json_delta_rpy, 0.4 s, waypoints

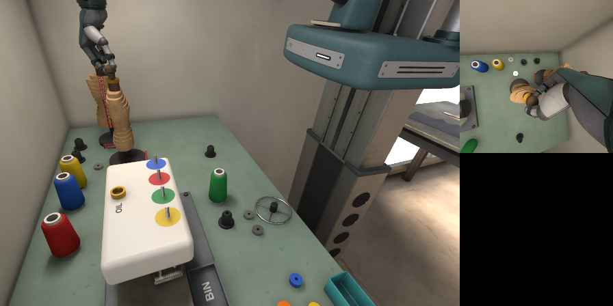R 587 -202 308, -44 41 -80, 58 -55 -60, 12, tips 16 28 124, 15 65 125, 7 45 63. Base. Camera 465 510 478, -27 -79 -54, -96 28 7

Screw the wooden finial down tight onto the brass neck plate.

{"arm": {"position": {"x": -3.7, "y": -0.6, "z": -0.2}, "rotation": {"roll": 0.0, "pitch": 0.1, "yaw": -52.2}, "grip": 0.00, "thumb": {"thumb_x": 1.0, "thumb_y": 8.8, "thumb_z": -2.0}, "index": {"index_x": 1.2, "index_y": -9.5, "index_z": -2.1}, "middle": {"middle_x": 0.0, "middle_y": 0.0, "middle_z": -0.1}}, "base": {"forward": -0.1, "left": 0.0, "turn_left": 0.0}}
